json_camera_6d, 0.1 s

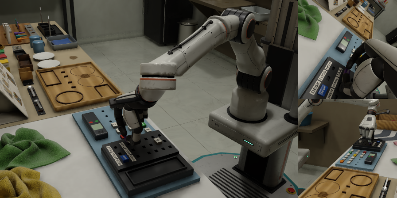R -64 121 1014, -2 89 46, -46 -42 78, 7, tips 25 46 155, 26 84 157, 9 64 89, -14 60 80, -31 59 72. Camera 655, 2 -88 -47
{"arm": {"position": [-0.064, 0.121, 1.014], "rotation": [-0.887, 0.195, -0.418, -0.461, -0.422, 0.781], "gripper": 0.007, "thumb": [0.025, 0.046, 0.155], "index": [0.026, 0.084, 0.157], "middle": [0.009, 0.064, 0.089], "ring": [-0.014, 0.060, 0.080], "little": [-0.031, 0.059, 0.072]}}

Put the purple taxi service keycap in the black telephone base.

{"arm": {"position": [-0.064, 0.125, 1.017], "rotation": [-0.881, 0.201, -0.428, -0.473, -0.420, 0.775], "gripper": 0.000, "thumb": [0.025, 0.053, 0.152], "index": [0.026, 0.078, 0.154], "middle": [0.009, 0.064, 0.089], "ring": [-0.015, 0.061, 0.079], "little": [-0.030, 0.059, 0.073]}}
